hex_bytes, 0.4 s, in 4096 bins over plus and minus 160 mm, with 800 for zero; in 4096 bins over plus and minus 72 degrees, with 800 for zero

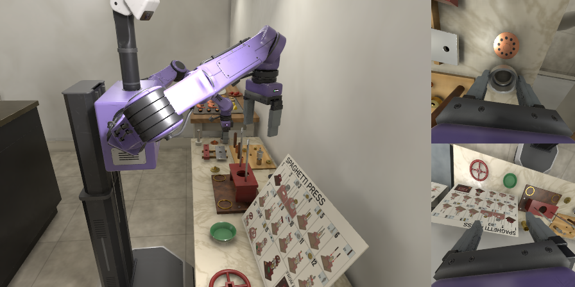R 126 261 700, 0 100 0, -51 0 86, 94. L 64 647 1498, 0 100 0, -10 0 100, 59. Base. Camera 673, 1 41 91, 100 -1 0

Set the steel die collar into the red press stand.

8008008008008008000007FF7AB5C88008008007C0800800800
